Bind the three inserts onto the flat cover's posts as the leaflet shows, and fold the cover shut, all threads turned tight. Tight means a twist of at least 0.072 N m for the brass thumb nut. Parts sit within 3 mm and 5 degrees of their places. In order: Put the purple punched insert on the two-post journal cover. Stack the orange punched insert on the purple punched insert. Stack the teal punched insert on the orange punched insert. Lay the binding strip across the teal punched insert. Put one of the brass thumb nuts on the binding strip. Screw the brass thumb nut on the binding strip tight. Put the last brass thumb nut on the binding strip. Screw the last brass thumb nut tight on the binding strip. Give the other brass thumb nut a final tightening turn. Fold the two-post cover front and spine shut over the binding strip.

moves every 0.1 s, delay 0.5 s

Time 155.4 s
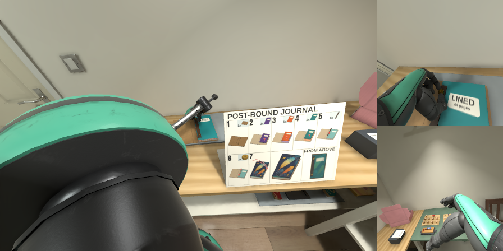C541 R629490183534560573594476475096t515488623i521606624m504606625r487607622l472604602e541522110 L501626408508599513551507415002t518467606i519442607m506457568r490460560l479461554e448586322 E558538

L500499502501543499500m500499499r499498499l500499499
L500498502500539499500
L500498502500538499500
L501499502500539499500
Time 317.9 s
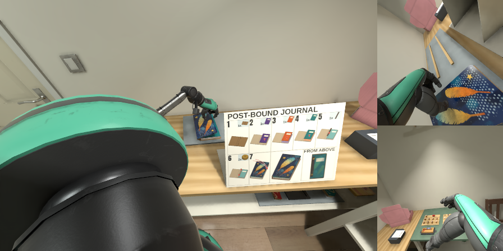C541 R629490183534560573594476475096t515488623i521606624m504606625r487607622l472604602e541523110 L521612395501597526400503492023t515480624i515427625m506456575r490460566l479461560e438577326 E558538

L482502498501500487500
L475503498501500483500
L472503498502500480500
L473504499502500480500
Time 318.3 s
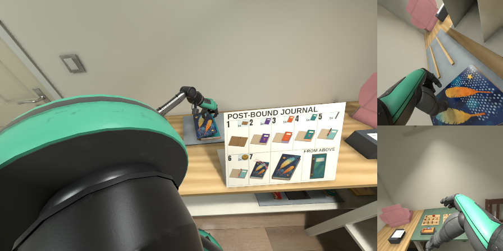C541 R629490183534560573594476475096t515488623i521606624m504606625r487607622l472604602e541523110 L521612395502596526400504492023t515480624i515427625m506456575r490460566l479461560e438577325 E558538

L475505499502500481500
L475508498501500483500
L476510498501500485500
L480512499501500488500
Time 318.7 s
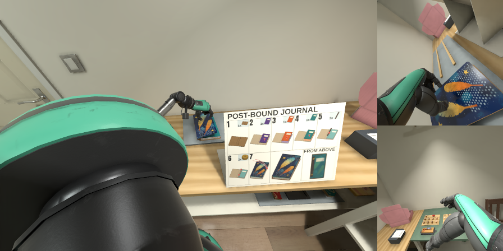C541 R629490183534560573594476475096t515488623i521606624m504606625r487607622l472604602e541523110 L513612394524593528404528492023t515480624i515427625m506456575r490460566l479461560e434586313 E558538

L485513499500500491500
L491513499500500495500
L496512500500500498500
L500510500
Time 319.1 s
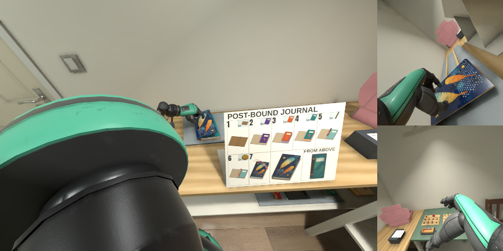C541 R629490183534560573594476475096t515488623i521606624m504606625r487607622l472604602e541523110 L503615393547583530414551493023t515480624i515427625m506456575r490460566l479461560e435593301 E558538

L503508500
L505505500
L507501501
L507498501
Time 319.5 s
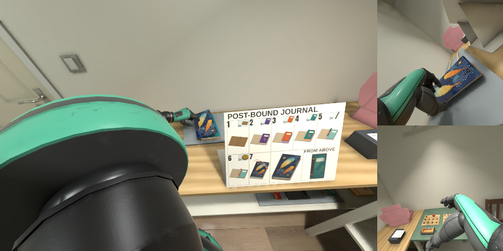C541 R629490183534560573594476475096t515488623i521606624m504606625r487607622l472604602e541523110 L499619393554578531419559493023t515480624i515427625m506456575r490460566l479461560e437596299 E558538

L506497501
L505497500
L505497500
L505497500
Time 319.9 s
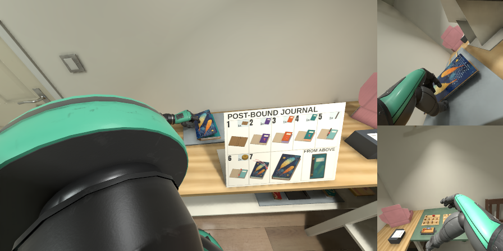C541 R629490183534560573594476475096t515488623i521606624m504606625r487607622l472604602e541523110 L501622393555578530419559493023t515480624i515427625m506456575r490460566l479461560e439597299 E558538

L506498500
L506498501
L505498501
L505499501
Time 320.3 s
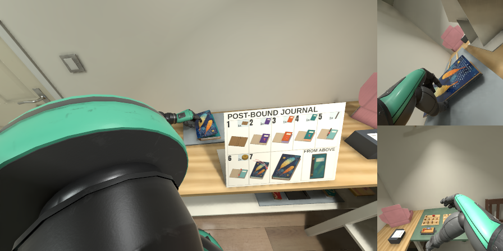C541 R629490183534560573594476475096t515488623i521606624m504606625r487607622l472604602e541523110 L503621393554578531419559493023t515480624i515427625m506456575r490460566l479461560e440597300 E558538

L505499500
hold
hold
L501500500
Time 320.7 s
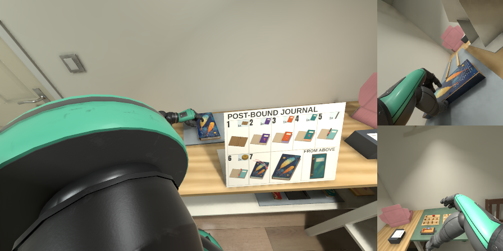C541 R629490183534560573594476475096t515488623i521606624m504606625r487607622l472604602e541523110 L506620393554578530419559493023t515480624i515427625m506456575r490460566l479461560e440597300 E558538

hold
L500500500
hold
L495499499500500499500
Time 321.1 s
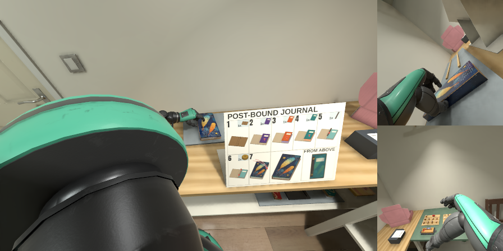C541 R629490183534560573594476475096t515488623i521606624m504606625r487607622l472604602e541523110 L507620393554578531419559493023t515480624i515427625m506456575r490460566l479461560e441597300 E558538

L486496499500500498500
L481490499e489496497
L482484499500500501500
L486474499500500505500
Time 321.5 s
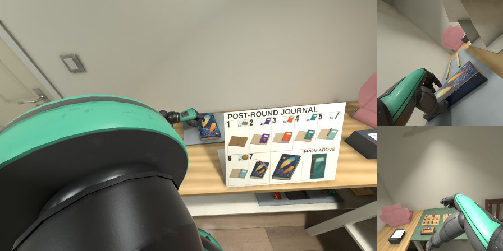C541 R629490183534560573594476475096t515488623i521606624m504606625r487607622l472604602e541523110 L507620394554578531419559493023t515480624i515427625m506456575r490460566l479461560e441597300 E558538

L488463498499500508500
L489457499499500510500
L490459499499500510500
L492466499499500508500
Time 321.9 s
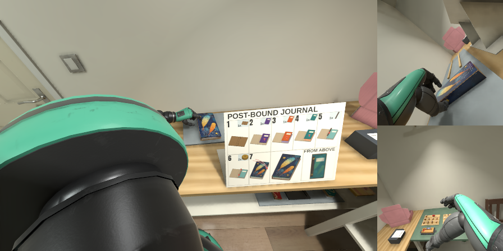C541 R629490183534560573594476475096t515488623i521606624m504606625r487607622l472604602e541523110 L501617393556577531420560493023t515480624i515427625m506456575r490460566l479461560e439596299 E558538

L494473499499500507500
L496482500
L498492500500501502500
hold
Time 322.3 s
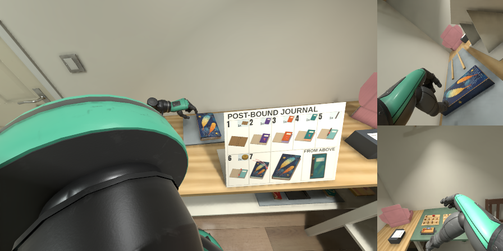C541 R629490183534560573594476475096t515488623i521606624m504606625r487607622l472604602e541523110 L495600393544585530413548492023t515480624i515427625m506456575r490460566l479461560e428588302 E558538

L500500500500500500500
hold
hold
hold
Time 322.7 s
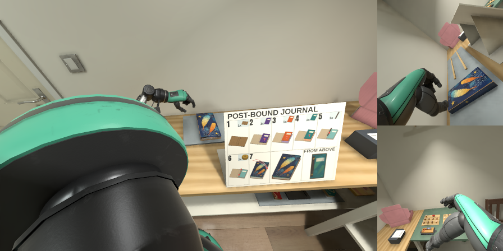C541 R629490183534560573594476475096t515488623i521606624m504606625r487607622l472604602e541523110 L493592392538588529410542492023t515480624i515427625m506456575r490460566l479461560e425584305 E558538

hold
hold
hold
hold
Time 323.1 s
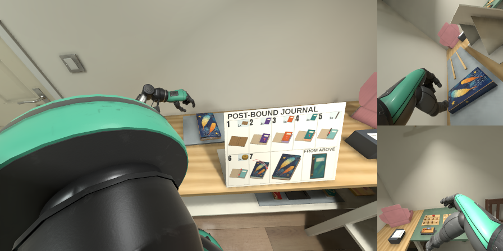C541 R629490183534560573594476475096t515488623i521606624m504606625r487607622l472604602e541523110 L493592392538588529410542492023t515480624i515427625m506456575r490460566l479461560e425584305 E558538

hold
hold
hold
hold
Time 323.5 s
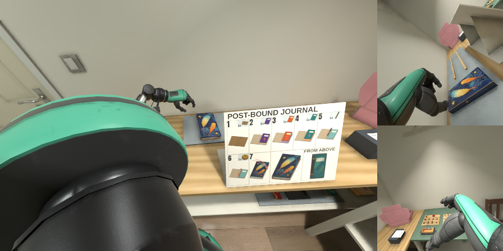C541 R629490183534560573594476475096t515488623i521606624m504606625r487607622l472604602e541523110 L493592392538588529410542492023t515480624i515427625m506456575r490460566l479461560e425584305 E558538

done
